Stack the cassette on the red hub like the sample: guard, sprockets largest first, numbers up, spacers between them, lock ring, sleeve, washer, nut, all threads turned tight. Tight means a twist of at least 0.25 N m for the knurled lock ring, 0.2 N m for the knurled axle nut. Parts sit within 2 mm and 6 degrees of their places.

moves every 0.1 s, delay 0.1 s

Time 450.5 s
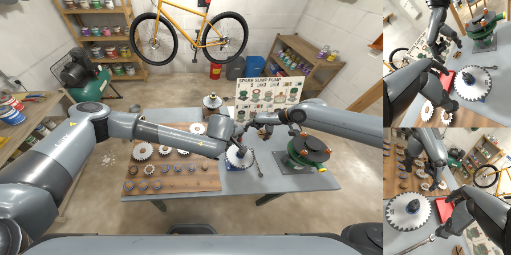C551 R567625345497600498428499569049t517502624i528591625m506544575r487540567e625546256 L538627333505600501433504425049t517498623i528409625m506456575r487460566e429568309 E500550

R448504503499508503500 L449504508498493498500
R450506502499509503500 L450506507498493498500
R450509502499509502500 L450508507498493498500
R449512502499508502500 L449511507498493498500e460496477
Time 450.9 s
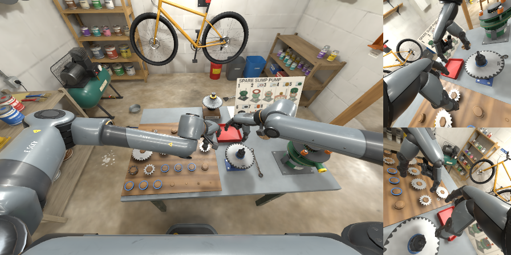C551 R544628346493600496437499578050t517501624i528592625m506544575r487540567e622558265 L516629336508600499442504419050t516499624i528409625m506456575r487460566e408568301 E500550

R450514502499508502500 L450513507498493498500
R451515502499508502500 L450515507498493498500
R451515502499507502500 L451515507498494498500
R451515502499507502500 L451516506498494498500
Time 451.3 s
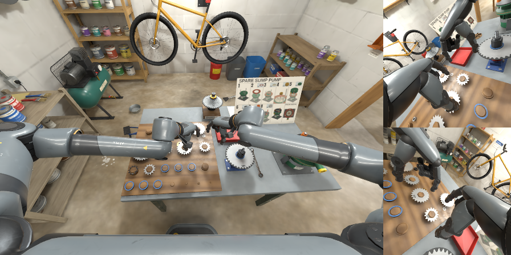C551 R522634347489599494446499584050t517501624i528592625m506544575r487540567e612576275 L494635339512599497451504413050t516499624i528409625m506456575r487460566e393567289 E500550

R451515502500508502500e468534519 L452516507498493498500e476492474
R451516502500508503500e465532518 L451516507498493498500e479490475
R451516502499508502500e462530516 L451516507498493498500e481491476
R451516502499508502500e459528514 L451516507498493498500
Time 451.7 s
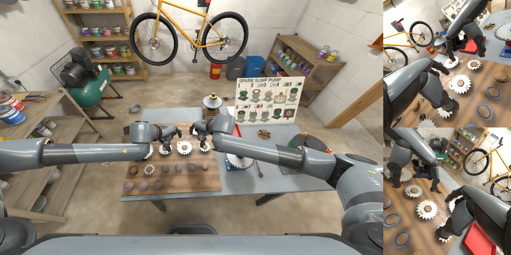C551 R501641348485599494457499590050t517501624i528592625m506544575r487540567e597590284 L473642342516599496460502408050t516499624i528409625m506456575r487460566e383563278 E500550

R452515502499507502500e458524512 L451515507499493498500
R452516501499507502500e457521510 L451515506499493498500
R452515502500508502500e455519508 L451515507498493498500
R451515502500508502500e453516506 L451515507498493498500
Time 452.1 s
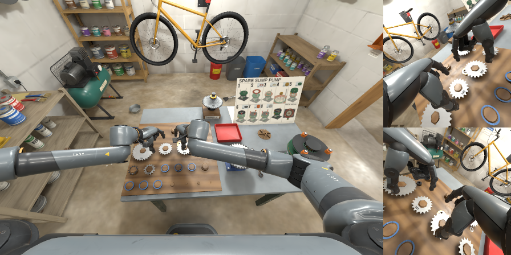C551 R479647349481598494468500595050t517501624i528592625m506544575r487540567e577599289 L451649346520598495471501404050t516499624i528409625m506456575r487460566e378560269 E500550

R451515502499508503500e452512504 L451515507498494498500
R452516502499508503500 L451516507498494498500
R453516502499507502500 L452516507498493498500
R455514502499507502500 L454514506499493498500
